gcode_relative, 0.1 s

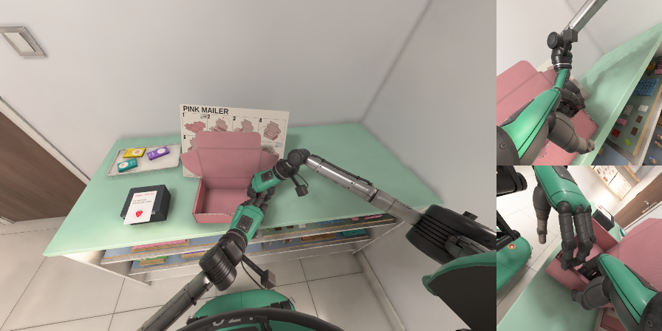R 435 -110 40, 0 0 -100, 4 100 0, 16, tips 15 32 124, 21 63 126, 4 62 125, -13 63 122, -28 65 109. L 350 -82 63, 40 -27 -88, -72 50 -48, 76, tips 15 -2 125, 21 -91 125, 3 -94 125, -12 -92 121, -27 -92 108. Base. Head -8 42. Camera 118 -11 573, 68 -10 -73, -14 -99 1

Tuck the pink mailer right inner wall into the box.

T1 G91 G1 X0.0 Y0.0 Z0.0 A0.0 B0.0 C0.0 S15.9
T2 G91 G1 X0.2 Y1.0 Z15.0 A0.0 B0.0 C0.0 S72.4
